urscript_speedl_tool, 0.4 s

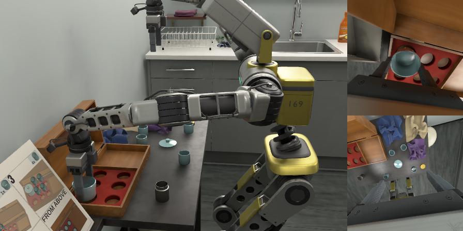R -77 272 1391, 0 100 0, 13 0 99, 110. L -286 597 914, 0 100 0, 13 0 99, 69. Base. Camera 1452, -1 38 92, 100 3 0

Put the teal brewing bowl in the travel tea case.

speedl(in_tool([0.000, 0.000, 0.000, 0.00, 0.00, 0.00]), a=5) # right
rq_move(0) # right
speedl(in_tool([0.001, 0.000, 0.042, 0.00, 0.00, 0.00]), a=5) # left
rq_move(106) # left
set_base([0.000, 0.000, 0.000])
